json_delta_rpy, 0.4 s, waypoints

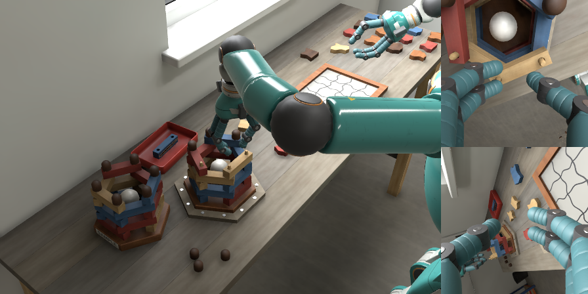R 489 -165 198, 56 66 -51, -33 -39 -86, 28, tips 0 -23 146, 12 22 147, -12 22 147. L 455 376 177, 1 1 -100, -40 -92 -1, 24, tips 0 21 145, 12 -20 146, -12 -20 146. Base. Camera -150 1027 924, 54 -54 -65, -71 -70 0

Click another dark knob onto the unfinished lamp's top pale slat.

{"right": {"position": {"x": 0.1, "y": -0.2, "z": -1.1}, "rotation": {"roll": 0.0, "pitch": 0.1, "yaw": 0.0}, "thumb": {"thumb_x": 0.0, "thumb_y": -0.1, "thumb_z": 0.0}, "index": {"index_x": 0.0, "index_y": 0.0, "index_z": 0.2}, "middle": {"middle_x": 0.0, "middle_y": 0.0, "middle_z": 0.2}}, "left": {"position": {"x": -84.2, "y": 105.4, "z": -47.5}, "rotation": {"roll": 0.0, "pitch": 0.3, "yaw": 0.0}, "thumb": {"thumb_x": 0.0, "thumb_y": 0.2, "thumb_z": 0.0}, "index": {"index_x": 0.0, "index_y": 0.2, "index_z": 0.1}, "middle": {"middle_x": 0.0, "middle_y": -0.3, "middle_z": 0.0}}}
